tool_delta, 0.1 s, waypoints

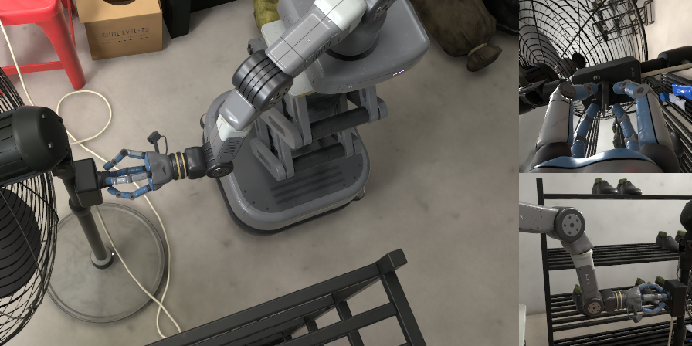R -137 1408 469, -97 0 -23, 20 50 -84, 35, tips 0 -24 123, 24 0 124, 0 24 124, -24 0 124. Camera 2203, 12 94 33, 99 -13 0

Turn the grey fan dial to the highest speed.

R500500503500500499484t500508500i491500500m500491500r509500500
